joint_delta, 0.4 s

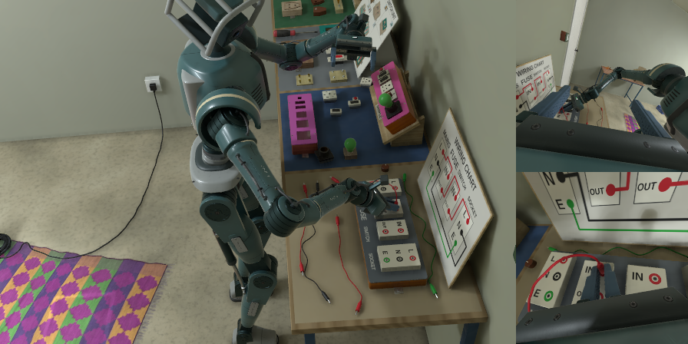R joints 52 61 -87 106 12 -31 67, 516 -236 897, 72 25 -65, 33 -94 0, 10. L joints 42 30 -21 102 -59 75 -42, 428 60 1230, -15 -99 -7, -98 14 13, 110. Torso joints 487. Base. Camera 200 -1568 2320, -5 73 -68, 100 -2 -9

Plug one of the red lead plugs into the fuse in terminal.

R522489458477522502499490 L508497497493499501503500 T497
